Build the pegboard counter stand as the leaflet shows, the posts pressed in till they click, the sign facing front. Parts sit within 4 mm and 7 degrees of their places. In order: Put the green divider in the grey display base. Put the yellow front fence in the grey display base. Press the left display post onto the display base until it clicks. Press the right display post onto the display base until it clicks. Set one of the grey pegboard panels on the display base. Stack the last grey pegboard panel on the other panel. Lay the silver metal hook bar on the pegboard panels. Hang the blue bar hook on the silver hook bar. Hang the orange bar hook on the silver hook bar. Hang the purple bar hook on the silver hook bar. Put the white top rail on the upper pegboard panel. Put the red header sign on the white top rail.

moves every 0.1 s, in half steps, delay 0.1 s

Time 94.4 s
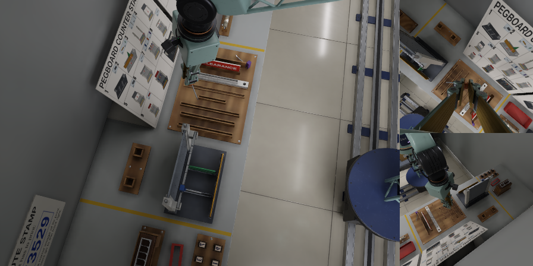C571 R495710365490600500457496590012e611585342

R497448409500464497500
R497448409500464497500
R499448408499462496500
R496452408499462498500
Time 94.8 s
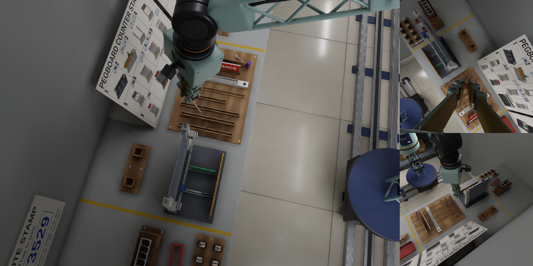C571 R495700347491600499436495577012e612577331

R497458409499464498500
R497472409499464498500
R494488409500464497500
R496508408502464499500
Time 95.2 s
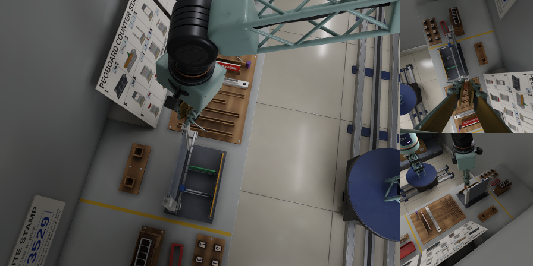C571 R494694325493600497415496553012e612575320

R497522409500464500500
R498536416500466500500
R498544422498468501500
R499550432498474501500
